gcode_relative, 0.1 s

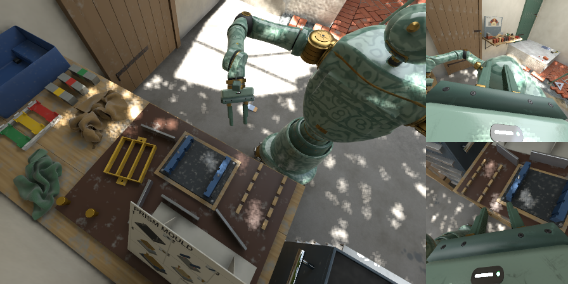R 539 -249 195, 43 60 -67, 82 -58 0, 42. L 193 23 555, -45 -88 -17, -88 46 -9, 24. Base. Camera 880 -59 815, -31 -28 -91, -72 70 3

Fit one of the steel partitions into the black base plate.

T2 G91 G1 X9.9 Y6.2 Z-13.8 A5.8 B-1.9 C3.2 S23.9
